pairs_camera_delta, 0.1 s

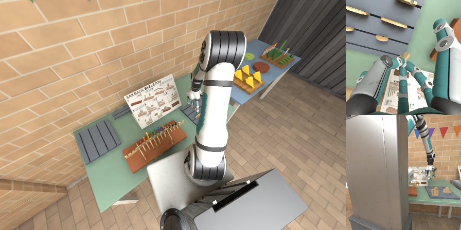R 148 -92 951, 0 55 83, -100 1 -1, 3, tips 0 -9 146, 89 -29 145, 6 8 146, -6 8 146, -89 -29 145. Base. Camera 913, 0 -56 -83

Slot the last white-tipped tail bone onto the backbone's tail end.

position x=-38 y=+44 z=-35 rotation rx=-1.0 ry=-9.1 rz=-12.6 grip=-3 thumb thumb_x=+0 thumb_y=+13 thumb_z=-8 index index_x=+0 index_y=+0 index_z=+0 middle middle_x=-7 middle_y=-9 middle_z=-7 ring ring_x=+8 ring_y=-10 ring_z=-7 little little_x=+0 little_y=+0 little_z=+0
